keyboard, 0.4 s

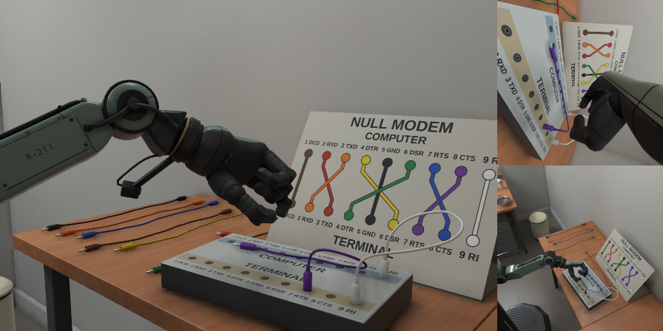R 50 191 682, 70 60 -38, 48 -1 88, 7, tips 22 38 128, 24 75 131, 8 52 90, -13 49 80. Base. Camera 326, 0 17 99, 100 0 0

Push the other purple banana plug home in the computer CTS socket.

> a7 f2 w32 i10 q2 j20
